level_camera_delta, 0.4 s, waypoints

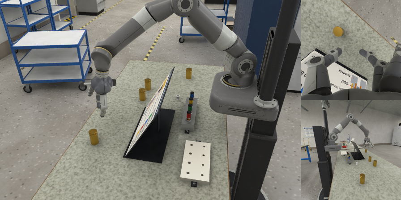R -252 701 1037, -15 99 -6, -36 0 93, 52, tips 0 -39 176, 30 125 157, 0 37 178, -30 125 157. Base. Camera 854, -1 54 84, 100 2 0

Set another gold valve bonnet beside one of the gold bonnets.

R466520436506498486500t500500500i500500500m500500500r500501500 B500500500
